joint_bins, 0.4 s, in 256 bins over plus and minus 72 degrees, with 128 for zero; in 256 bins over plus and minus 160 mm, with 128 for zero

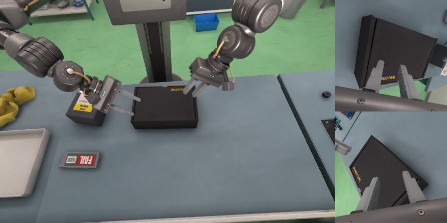R joints 94 35 -98 99 -35 14 -65, 585 -51 132, 14 75 -65, 76 -50 -41, 43. L joints 108 41 -108 107 -48 17 -17, 544 152 136, 10 -52 -85, -4 -85 52, 28. Torso joints 684. Base. Camera 879 79 614, -48 -2 -88, 5 100 -5

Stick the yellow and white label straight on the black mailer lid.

121 166 136 161 139 115 163 50 140 103 118 114 105 129 128 65 129 128 128 128
